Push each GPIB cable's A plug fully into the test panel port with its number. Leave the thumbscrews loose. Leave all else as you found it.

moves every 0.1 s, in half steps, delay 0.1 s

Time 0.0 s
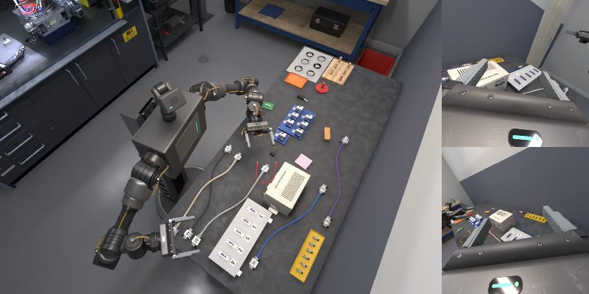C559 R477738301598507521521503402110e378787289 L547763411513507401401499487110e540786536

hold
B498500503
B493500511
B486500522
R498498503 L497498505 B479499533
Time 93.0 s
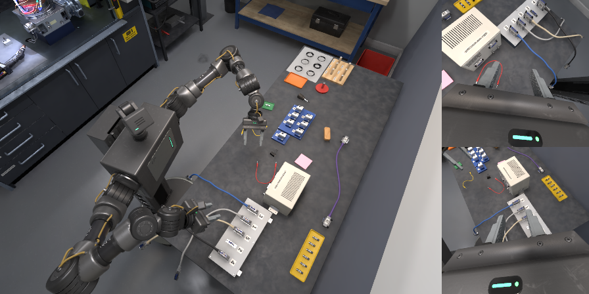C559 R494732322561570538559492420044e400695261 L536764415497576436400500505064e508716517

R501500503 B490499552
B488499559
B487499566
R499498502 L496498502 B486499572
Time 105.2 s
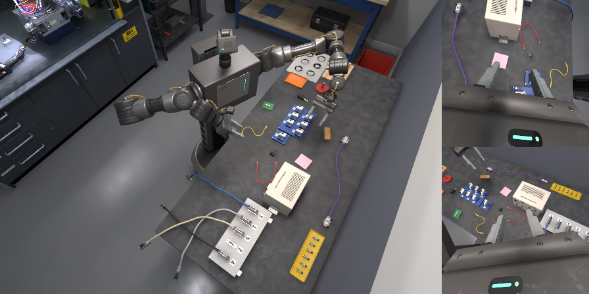C559 R521723407574567500510489401044e407694410 L621770453459576450422500563064e650720551

R493416555491466492500 L595558526500498500500
R491416554492466490500 L596558525
R491416554492466490500 L596558525501496498500
R490416556491466492500 L598558526e503514502
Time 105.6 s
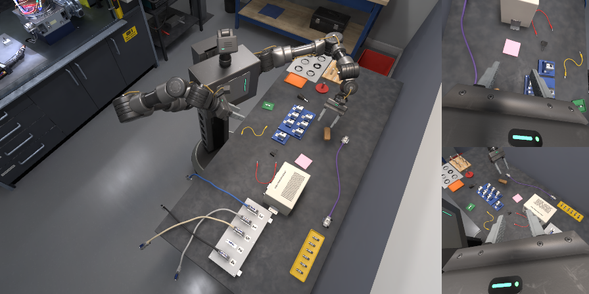C559 R519706418577562514532481407044e406693412 L641782458459576450422500562064e652727556

R490416556491468492500e514484504 L595556526e502512494
R491420554492468490500e518486502 L595556526500498500500e503514485
R493428548494470491500e518484505 L595558526e506516476
R494440539494476494500e514482507 L596560525501496498500e506516466
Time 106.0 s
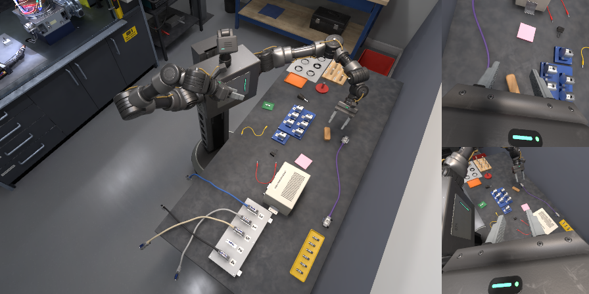C559 R517689430576559528551473419044e408689414 L661794464460576449421499561064e653730554

R494458527496484495500 L594558524
R497478515498490496500 L594558524
L594560524500498500500
L583566516
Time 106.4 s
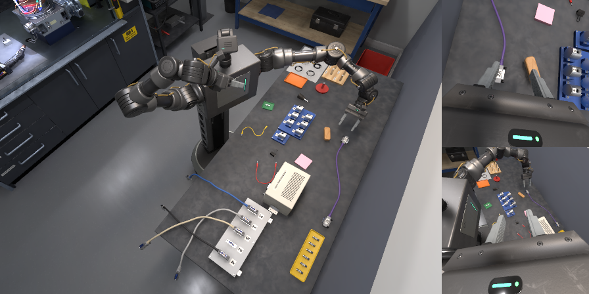C559 R516681435574558534559469425044e411686415 L681806469461576449420500560064e653734544

L566572509
L533568498499498497500
L507554490
L497530491
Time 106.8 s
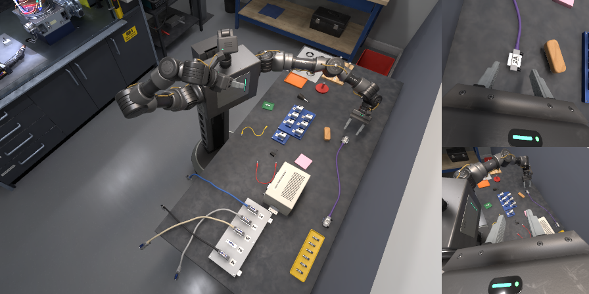C559 R517682434574558534559469425044e411686415 L692820470462576448420500559064e653745530

L498510496
hold
hold
hold
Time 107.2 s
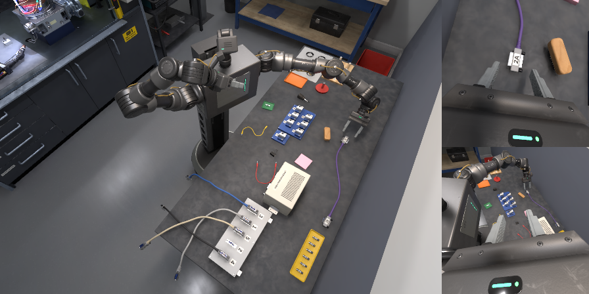C559 R516682434574558534559469425044e411686415 L692822470462577448419500559064e653748530

hold
L494510491
L488524482502498501500
L484532477
L485532478
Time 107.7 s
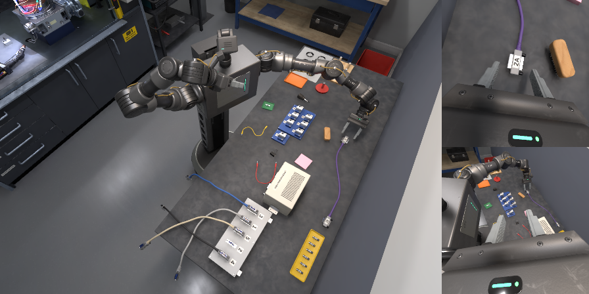C559 R516682435574558534559469425044e411686415 L690825467462577448419499558064e653749529

L486528481
R499498502 L488522485
L494512491
hold
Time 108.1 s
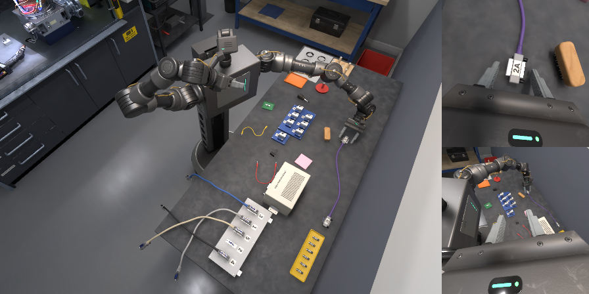C559 R516682435574558534559469425044e411686415 L687831464462577448419499558064e652753528

L500500500
L499500502500500500460
L499500502500500500460
L500500500500500500460
L500500500500500500460
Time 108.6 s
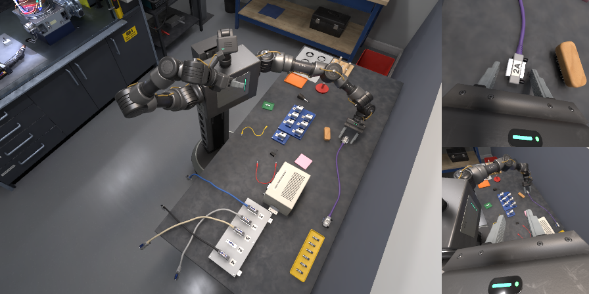C559 R516681435574558534559469425044e411686415 L687831464462577448419499558056e652753528

L500500500500500500460
L500500500500500500490
L500500500500500500490
L500500500500500500490
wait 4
L500476500
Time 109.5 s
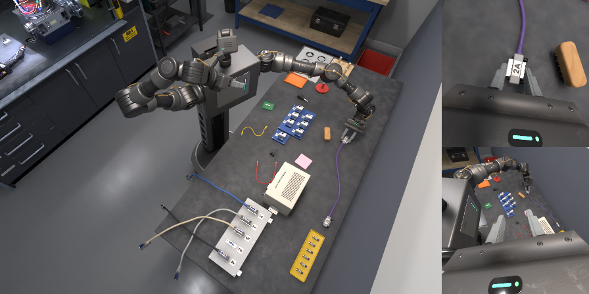C559 R516682435574558534559469425044e411686415 L687831464462577448419500558035e652753527

L498448499
L496416499499498502500
L489396502501498506500
L477388502504496512500
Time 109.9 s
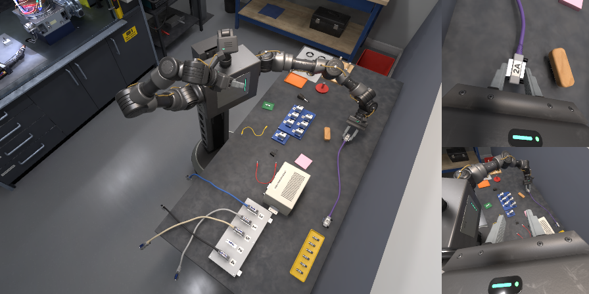C559 R517682434574558534559469425044e411686415 L687822463463577448418499558035e653746530

L466388501504492519500
L457390500505490525500
L454390501507488526500
L452390500509488527500
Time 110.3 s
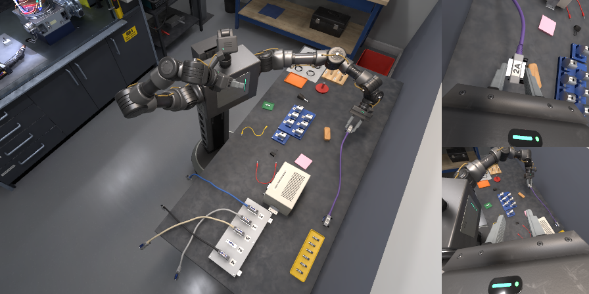C559 R516682434574558534559469425044e411686415 L681799464457574448416488553035e653733535

L451390499507488529500
L451390499507488529500
L451392499506488528500
L451390499506488528500
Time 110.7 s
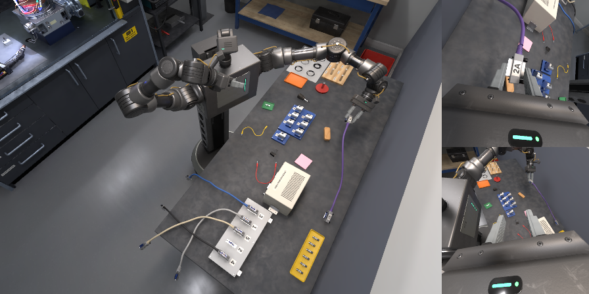C559 R516682434574558534559469425044e411686415 L671777464449568448415469544035e651722539

L452388497506488528500
L452388497506488528500
L452390497506488528500e484456518
L452390500507490526500e483458522
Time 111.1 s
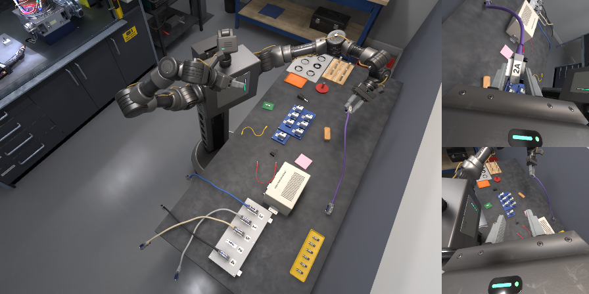C559 R516681435574558534559469425044e411686415 L662754464441560446419452534035e648713542

L454390501507488526500e484464525
R499500502 L453390498506488528500e486472525
L453390498506488528500e489476524
L453390498506488528500e490480522
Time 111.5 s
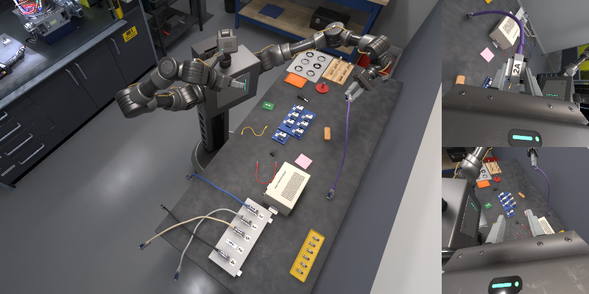C559 R516682435574558534559469425044e411687415 L652732463436552444427436524035e645705546

L455390499507488526500e491484521
L455390499505488525500e492488516
L455390499504488527500e495490508
L458392499504488527500e496492507
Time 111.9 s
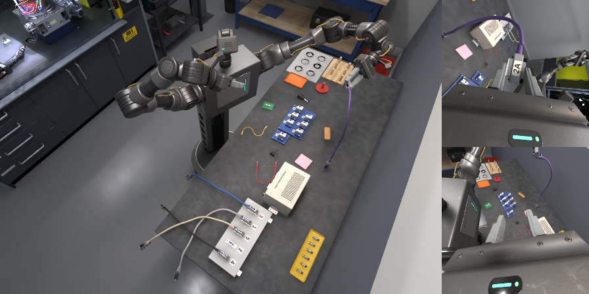C559 R516682435574558534559469425044e411686415 L642709463432543441439422513035e642701550

L458392499506488528500e494490501
L453392498507488526500e494490498
L448394495505490525500e492488490
L436402492506494523500e494490484
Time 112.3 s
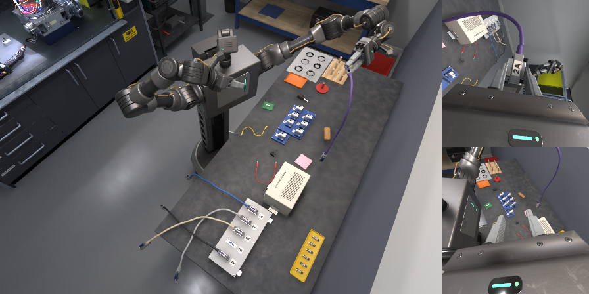C559 R516682435574558534559469425044e411686415 L633687463430534437454412504035e640698550

L424416488507500522500e496496476
L410434484508506517500
L401454480507512514500
L393478478506518509500
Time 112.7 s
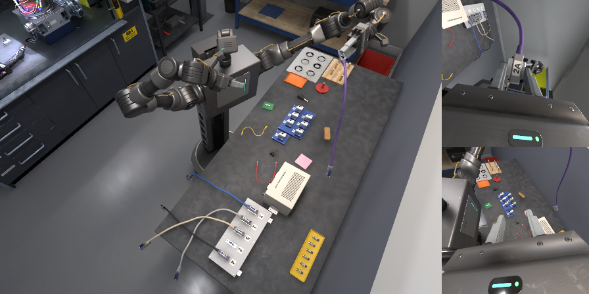C559 R516682435574558534559469425044e411686415 L618670461427528438467406497035e639695546

L391500476504524505500
L391516474504528501500
L392526475503530499500
L392532475502532497500
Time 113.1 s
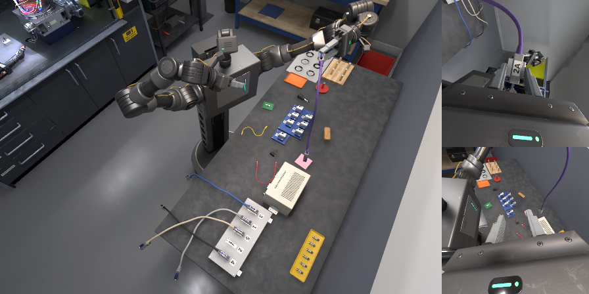C559 R516682435574558534559469425044e411686415 L595668456417528452470405497035e640699533

L392534475502532497500
L392532475502530497500
L395532474504530498500
L397532475504530498500
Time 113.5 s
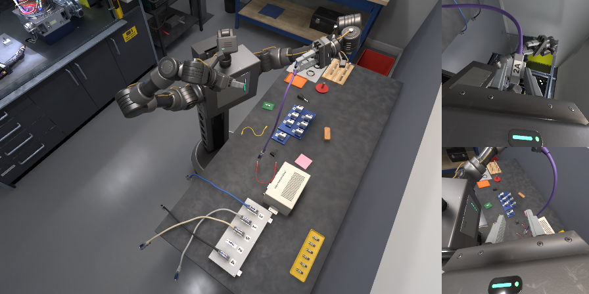C559 R516682435574558534559469425044e411686415 L572675451409532472467406501035e638702517

L395534474504530498500
L394532476502530497500
L394532476502530497500
L400530478502528497500
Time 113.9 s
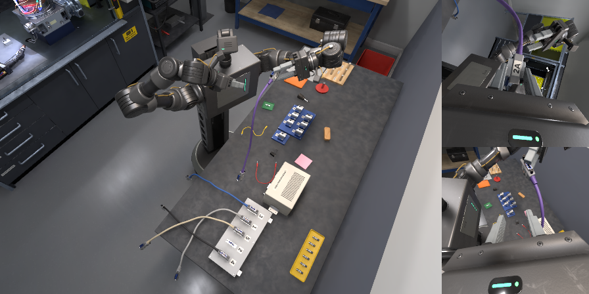C559 R516682435574558534559469425044e411686415 L550682446406535493465406505035e629703500

L407528477504526498500
L423522483503522499500
L444516487503516499500
L473508494500508500500
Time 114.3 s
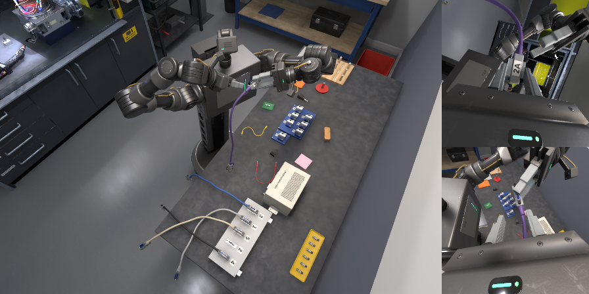C559 R516682434574558534559469425044e411686415 L531688441408537512464407509035e617702486

hold
hold
L503498502498500503500
L500500500
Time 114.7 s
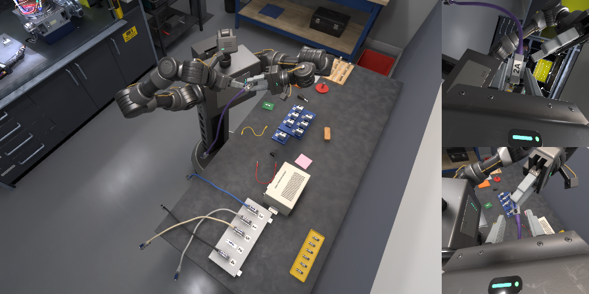C559 R516682435574558534559469425044e411686415 L527689440409537515464407510035e614701484

hold
hold
hold
hold
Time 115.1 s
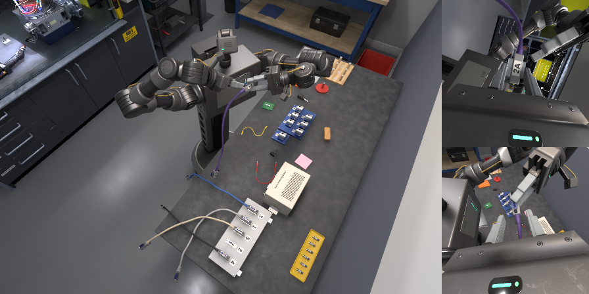C559 R516682434574557534559469425044e411686415 L527689440408537515465407510035e614702484

hold
hold
hold
hold
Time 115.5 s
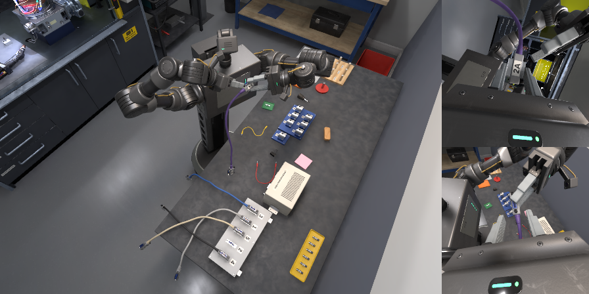C559 R516682435574558534559469425044e411686415 L528689440408537515464407510035e614702484

hold
hold
hold
hold
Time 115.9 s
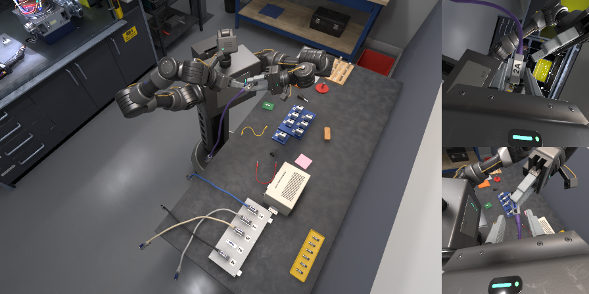C559 R516682435574558534559469425044e411686415 L527689440408537515465407510035e614702484

hold
hold
hold
hold
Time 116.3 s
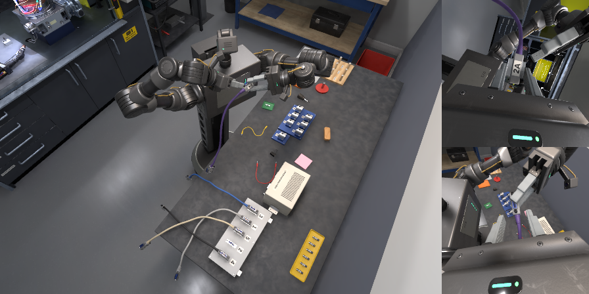C559 R516682434574558534559469425044e411686415 L527689440408537515465407510035e614702484

hold
hold
hold
hold
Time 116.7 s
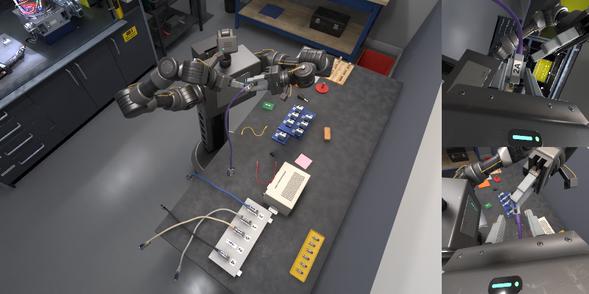C559 R516682434574558534559469425044e411686415 L528689440408537515464407510035e614702484

hold
hold
hold
hold
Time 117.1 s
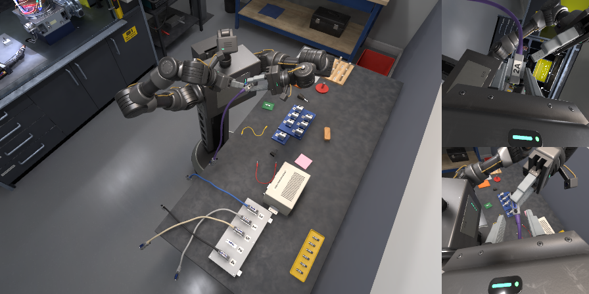C559 R516682435574558534559469425044e411686415 L527689440408537515465407510035e614702484

hold
hold
hold
hold
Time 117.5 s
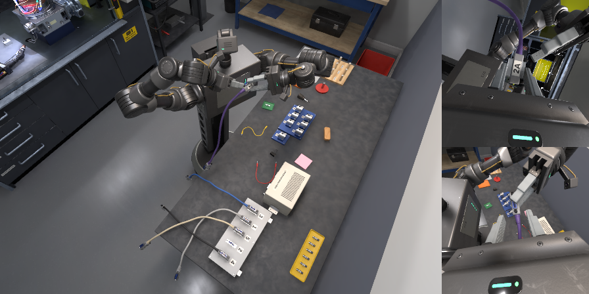C559 R516682434574558534559469425044e411686415 L527689440408537515465407510035e614702484

hold
hold
hold
hold
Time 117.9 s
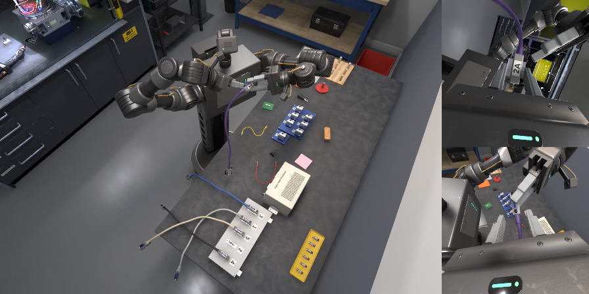C559 R516682434574558534559469425044e411686415 L527689440408537515464407510035e614702484

hold
R514510507499498502500
R532520514497498501500
R543530519497498501500
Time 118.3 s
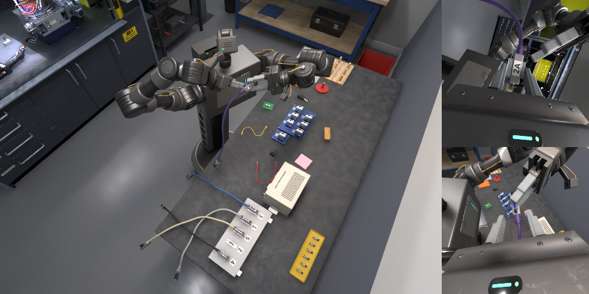C559 R517682435574558534559469425044e412686414 L527689440408537515464407510035e614702484

R543532519497498501500
R537528517
R529522514
R517514511
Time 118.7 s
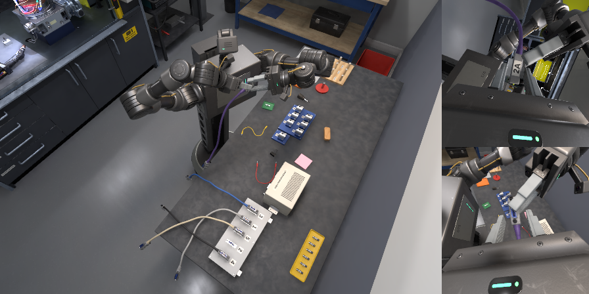C559 R526688438573559534560468427044e417685412 L528689440408537515465407510035e614702484

hold
hold
R498498499500500500460
R500498500500500500460
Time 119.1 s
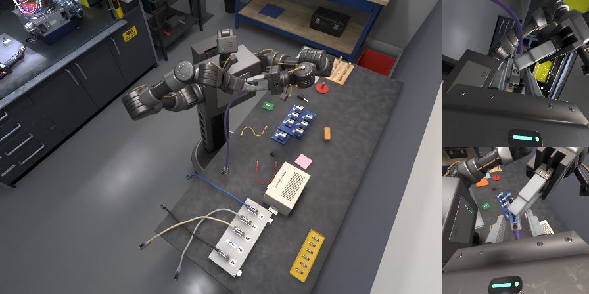C559 R528690440573559534560468427044e419685411 L528689440408537515465407510035e614702484

R500500500500500500460
R499500502500500500467
R500500500
hold
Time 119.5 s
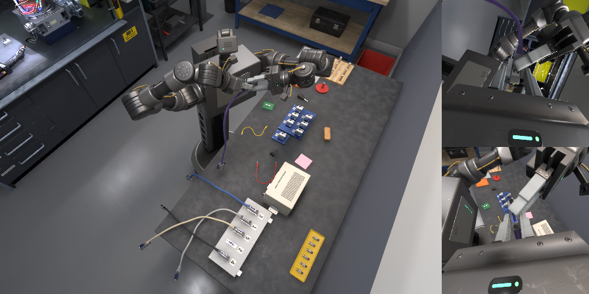C559 R528690440573559534560468427018e419685411 L528689440408537515464407510035e614702484

hold
hold
L499498502500502500525
hold
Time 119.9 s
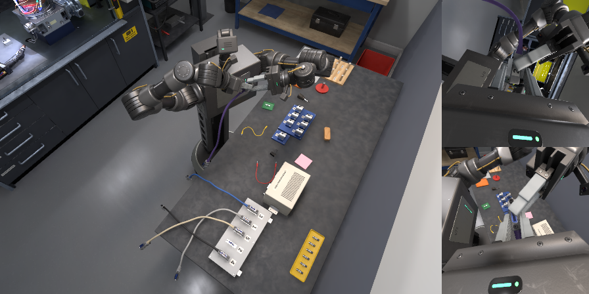C559 R528690440573559534560468427018e419685411 L528689440408537515464407510035e614702484

R500500500500498500500
hold
L502500501500500500500
hold
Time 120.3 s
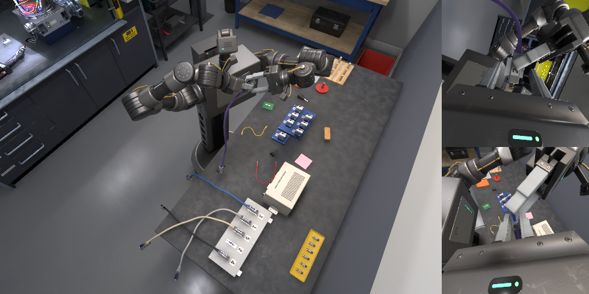C559 R528690439573558535560468427018e419686411 L527689440408537516464407511060e614702484

R495500497 L506500506
R481504478499502502500 L520496520
R470510454495508504500 L540500531498498496500
R468516424490520505500 L560522529493492488500
